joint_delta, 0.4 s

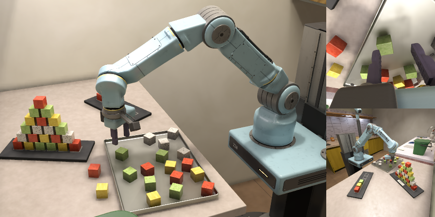R joints -10 42 -16 81 -7 69 26, 650 4 949, 0 -1 -100, -80 -60 0, 47. Torso joints 490. Base. Camera 865 959 1543, -32 -83 -45, -93 36 0

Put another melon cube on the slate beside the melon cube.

R487508507498506490507500
